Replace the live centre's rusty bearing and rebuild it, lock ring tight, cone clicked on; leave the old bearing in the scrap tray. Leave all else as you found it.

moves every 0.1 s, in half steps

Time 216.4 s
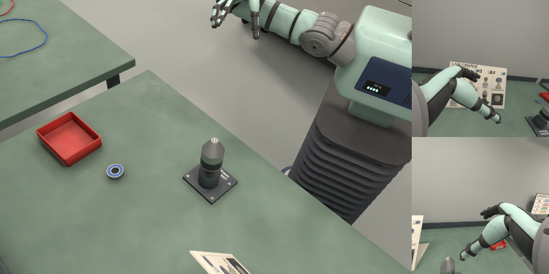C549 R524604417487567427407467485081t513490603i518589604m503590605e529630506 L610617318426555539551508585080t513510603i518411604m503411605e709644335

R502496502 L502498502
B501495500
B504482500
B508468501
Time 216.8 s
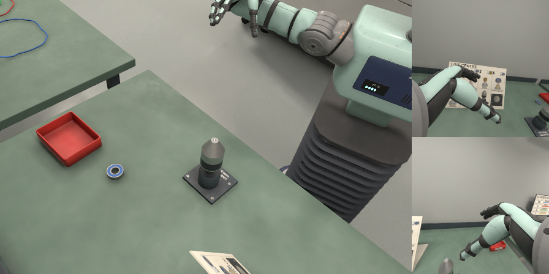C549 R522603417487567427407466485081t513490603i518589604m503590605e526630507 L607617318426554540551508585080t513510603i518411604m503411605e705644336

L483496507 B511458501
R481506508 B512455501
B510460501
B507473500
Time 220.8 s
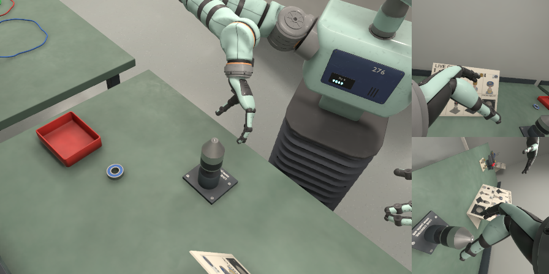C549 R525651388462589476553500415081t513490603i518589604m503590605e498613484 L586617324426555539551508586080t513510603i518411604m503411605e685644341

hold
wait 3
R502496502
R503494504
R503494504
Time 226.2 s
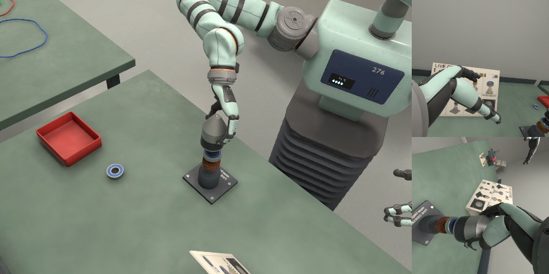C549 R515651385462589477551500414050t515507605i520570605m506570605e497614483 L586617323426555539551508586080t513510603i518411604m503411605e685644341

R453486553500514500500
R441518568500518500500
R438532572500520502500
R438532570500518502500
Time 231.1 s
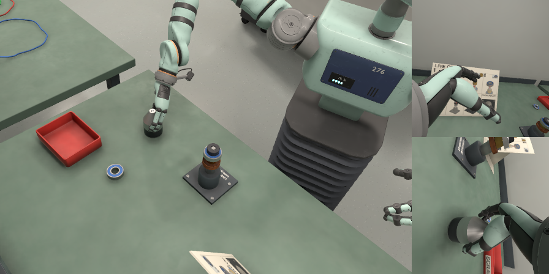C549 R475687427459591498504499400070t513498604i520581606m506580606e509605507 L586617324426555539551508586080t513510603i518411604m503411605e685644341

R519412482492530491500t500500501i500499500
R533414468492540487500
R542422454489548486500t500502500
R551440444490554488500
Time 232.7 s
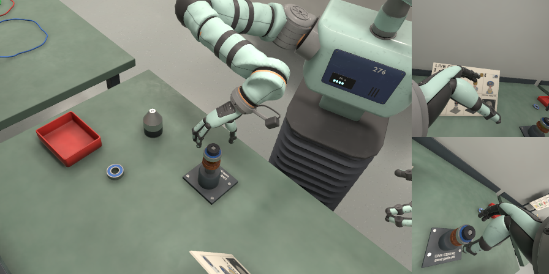C549 R517659382500600500401500486067t513500604i520579606m506580606e500610449 L586617323426555539551508586080t513510603i518411604m503411605e685644341

hold
hold
hold
hold
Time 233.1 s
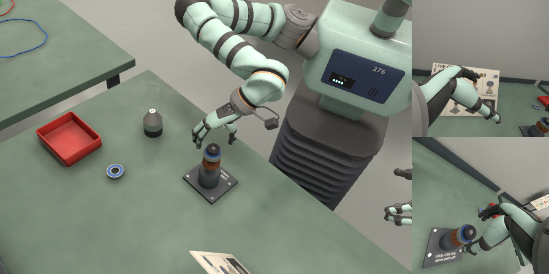C549 R517660382500600500401500486067t513500604i520579606m506580606e500611448 L586617324426555539551508586080t513510603i518411604m503411605e685644341

R502502502500512500500t500507500i500496499m500495499
R502508502500526500500t500512500i500490499m500490499e520462476
R502510502500532500500t499513500i500489500m500488500e540420472
R502508502500534500500t500504500i500498500m500498500e557398469
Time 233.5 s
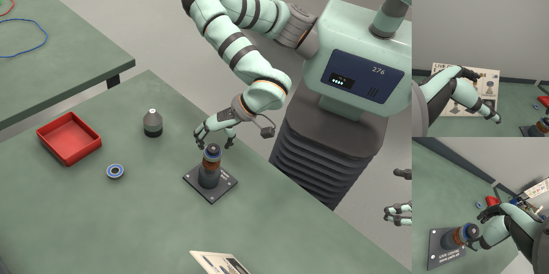C549 R517663382500600500400500505046t513511604i520569605m506569605e504601445 L586617324426555539551508586080t513510603i518411604m503411605e685644341

R501506504500534500500t501516498i499491500m499492499e569402465
R499504504500534500500t500503500i500495500m500496500e572416462
R497508505500536500500t500511499i500492500m500492499e573438456
R497508505500536500500t499496500i501500500m500499500e567456457
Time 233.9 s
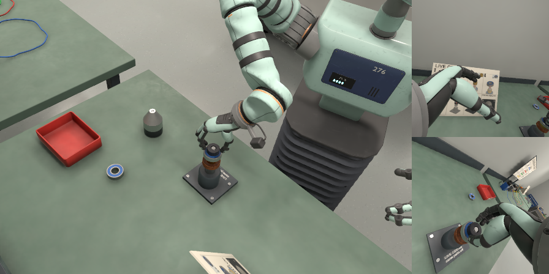C549 R517664382500600500404500528033t513518604i520564605m506564605e520583437 L586617324426555539551508586080t513510603i518411604m503411605e685644341

R498506502500530500500t500496500i500501500e554472464
R498504502500522502500t500494501m500502501e541484470
R499502504500512502500t500497501
hold
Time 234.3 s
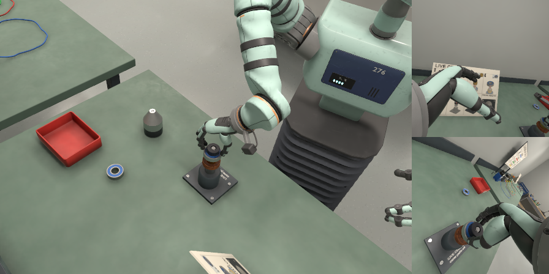C549 R516666382500600500411500545038t513514605i520565605m505565605e529578432 L586617323426555539551508586080t513510603i518411604m503411605e685644341

hold
hold
hold
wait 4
Rt500506500i500495500m500495500
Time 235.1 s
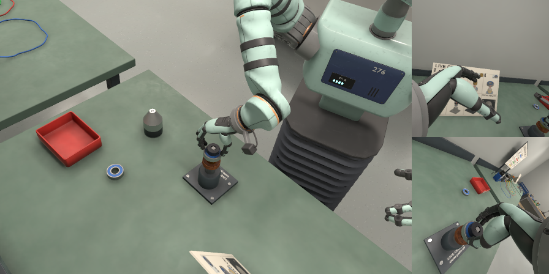C549 R516666382500600500410500545039t513514605i520565605m505565605e529578432 L586617324426555539551508586080t513510603i518411604m503411605e685644341

R498498502500496500500
Rt500506500i500495500m500495500
R501496504500496500500t500503500i500495500m500495500
R501496504500494500500t500500499i500496500m500495500
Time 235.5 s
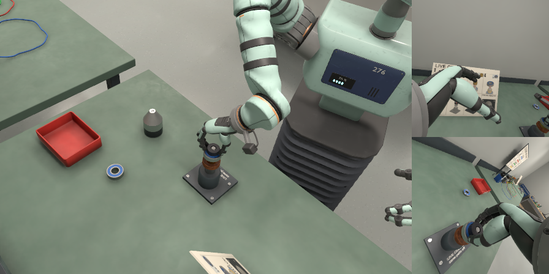C549 R516666382500600500409500542028t513518605i520558605m505559606e528578432 L586617323426555539551508586080t513510603i518411604m503411605e685644341

R500498502500492498500t500508498i500498500m500497499
R500498502500482498500t501518495i499495498m500494497
R501498504500470500500t502526492i499490497m499489495
R501496504500450500500t502526492
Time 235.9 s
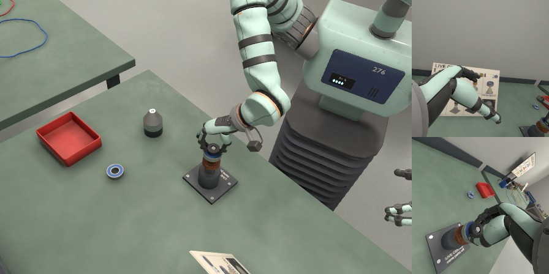C549 R516666382500600500404500529025t514520604i520557605m505557605e526578435 L586617323426555539551508586080t513510603i518411604m503411605e685644341

R498496502500430500500i499489497m500489496e445522553
R498498502498416500500t500525492e422544571
R498498502498408498500t500525491e414564585
R498498502500406498500m499488495
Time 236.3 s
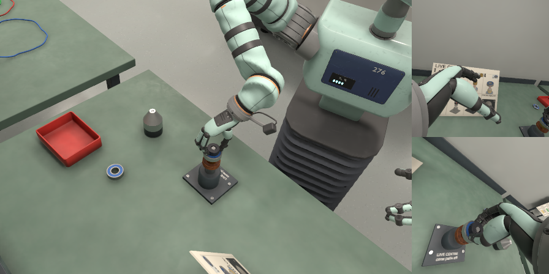C549 R516666382500600500405501469024t514521605i520557605m506558605e511586450 L586617324426555539551508585080t513510603i518411604m503411605e685644341

R498498502500406500500
R498496502498404500500
R498496502498404500500
R498498502498404498500
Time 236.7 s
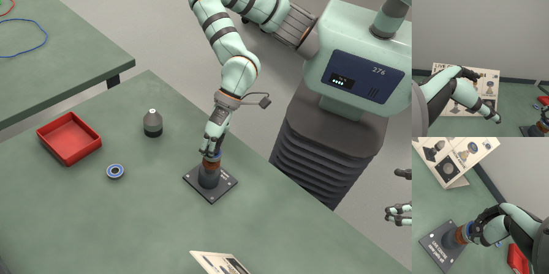C549 R517666382500600501450501414024t514521604i520557605m505558605e502597468 L586617324426555539551508586080t513510603i518411604m503411605e685644341

R498498502500404498500
R498496502500406498500
R498496500498410498500
R498498500498408498500
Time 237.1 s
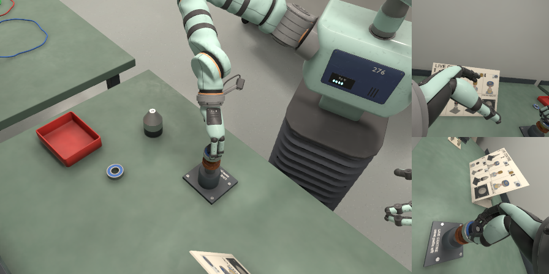C549 R517666382500600501510501401024t514521604i520557605m505558605e500603475 L586617324426555539551508586080t513510603i518411604m503411605e685644341

R498498500500406498500t499524492
R500496500500404498500e493518448
R500496500500406498500
R502496500500410498500e492538436
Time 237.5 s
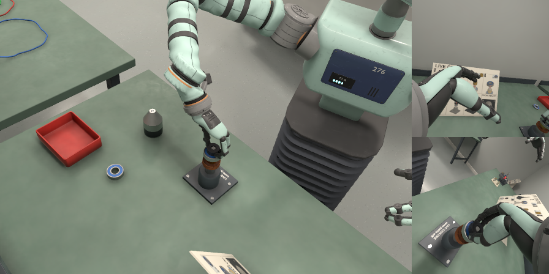C549 R516666382499600501573501432024t515522604i520558605m505558605e498607466 L586617324426555539551508586080t513510603i518411604m503411605e685644341

R504496499500418498500e488568437 Le500502500
R502496500500436498500t498524491i498488496e490580445
R502496500500454500500e494578458
R502496502500474500500
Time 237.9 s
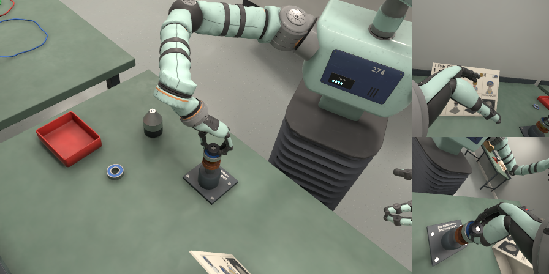C549 R516666382500600500598500480024t514521604i520558605m505558605e496622456 L586617324426555539551508586080t513510603i518411604m503411605e685644341

hold
hold
R502496500500502500500t498519494i499490498m500490497
R502496500500504500500t499507498i500496499m500496499
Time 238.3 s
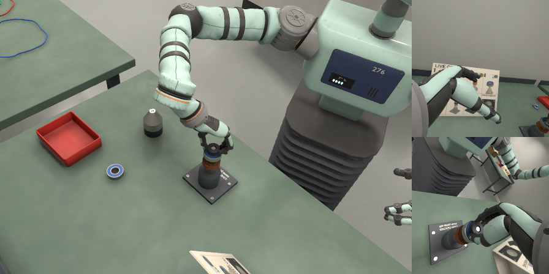C549 R516666382500600500599500487024t513521604i520558605m505558605e496624455 L586617324426555539551508586080t513510603i518411604m503411605e685644341

R502496500500506500500t500499500i500501500m500501500
R502498500500508500500
R502498500500518500500t500499500i499502500m500501500
R502496502500530500500t500498500i500502500m500502500
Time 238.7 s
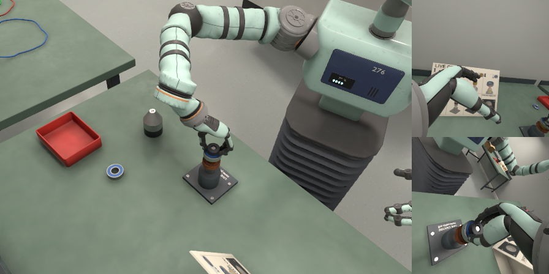C549 R516666382500600500598500481028t514519604i520559605m505560605e495623457 L586617324426555539551508586080t513510603i518411604m503411605e685644341

R502496502500550500500t500494500i500505500m500505500
R502496502500570500500t500494500i500505500m500504500
R503496504500584500500t499496500i500503500
R501498504498592500500t499499500m501501500
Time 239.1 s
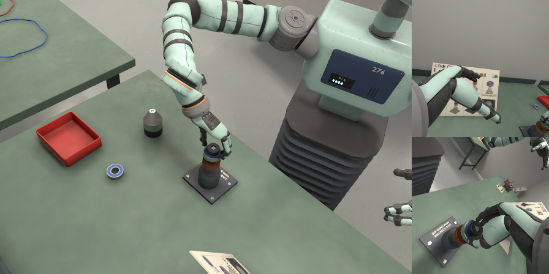C549 R516666382499600501575501434038t513514605i520565605m505564605e495620468 L586617324426555539551508585080t513510603i518411604m503411605e685644341

R500498502498596498500
R502496502498596498500
R504496501500594500500
R504496499500594500500
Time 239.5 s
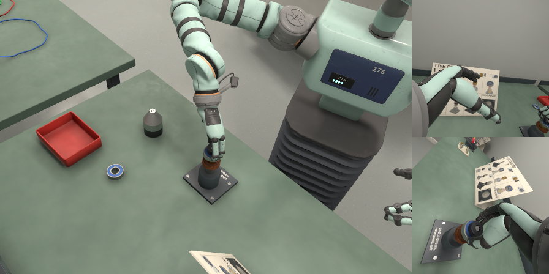C549 R516666382500600501513501401039t513514605i520565605m506565605e496615476 L586617324426555539551508586080t513510603i518411604m503411605e685644341

R502496500498596500500
R500496502498596502500
R500496502498596502500
R502496500500598502500
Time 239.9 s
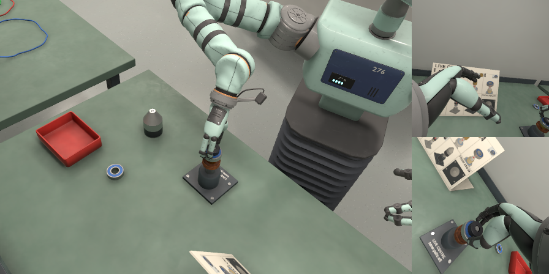C549 R516666382501600500451501413039t513514605i520565605m506565605e496613469 L586617324426555539551508586080t513510603i518411604m503411605e685644341

R502496500500596502500
R500496500500596502500e523470406
R502496502502596502500
R505496503503592504500e543448411
